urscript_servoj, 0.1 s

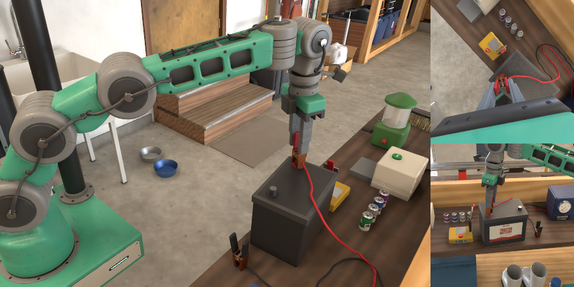R joints -58 32 22 34 -12 88 10, 370 536 224, 4 8 -100, 87 -49 0, 31. Torso joints 533. Camera 688 -134 668, -56 64 -53, 75 67 1
servoj([-1.0166, 0.5533, 0.3767, 0.5872, -0.2165, 1.5377, 0.1700])
rq_move(184)
set_torso([0.533])

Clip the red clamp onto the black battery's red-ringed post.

servoj([-1.0169, 0.5471, 0.3827, 0.5894, -0.2165, 1.5357, 0.1700])
rq_move(105)
